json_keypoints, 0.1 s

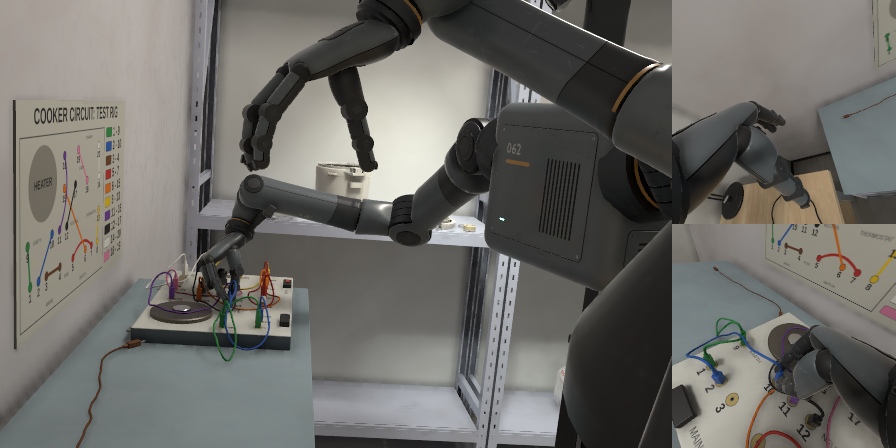R 455 -537 62, -15 40 -90, 98 17 -9, 0, tips 13 37 123, 24 55 125, 6 44 71, -13 40 63. L 546 184 417, 0 0 -100, -100 0 0, 96, tips 17 13 122, 29 -106 123, 6 -107 125, -18 -107 121. Base. Camera 769 811 468, -37 -91 -17, -93 36 8
{"right": {"points": [472.6, -585.5, 170.5, 445.2, -538.7, 63.0, 464.9, -535.4, 61.3], "thumb": [13.2, 36.7, 123.4], "index": [24.2, 54.8, 125.0], "middle": [5.6, 43.9, 70.8], "ring": [-13.2, 40.5, 62.7]}, "left": {"points": [546.3, 183.7, 536.5, 488.3, 183.6, 416.5, 604.3, 183.6, 416.5], "thumb": [16.9, 12.7, 121.9], "index": [29.1, -106.0, 123.5], "middle": [5.6, -106.9, 124.6], "ring": [-18.0, -107.0, 121.0]}, "base": [0.0, 0.0, 0.000]}

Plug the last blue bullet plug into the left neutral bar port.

{"right": {"points": [473.2, -585.4, 170.2, 445.7, -538.6, 62.6, 465.6, -535.3, 60.9], "thumb": [20.0, 60.6, 114.0], "index": [22.2, 31.4, 113.2], "middle": [5.6, 43.9, 67.8], "ring": [-13.2, 40.5, 59.7]}, "left": {"points": [546.9, 183.6, 536.2, 488.8, 183.6, 416.3, 604.8, 183.6, 416.2]}}
